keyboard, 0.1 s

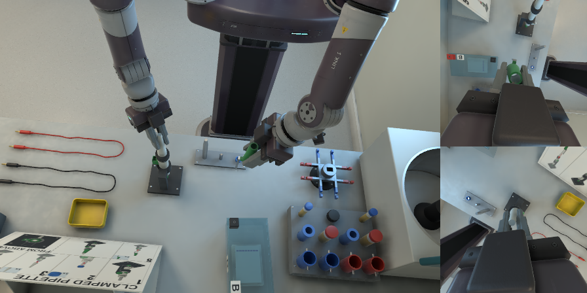R -95 789 441, 22 93 -30, -80 0 -60, 16. L 126 702 363, -43 90 3, 8 0 100, 29. Base. Camera 1809, 7 88 48, 100 -8 0

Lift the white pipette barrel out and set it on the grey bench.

R> r3 w1 x16 L> x29
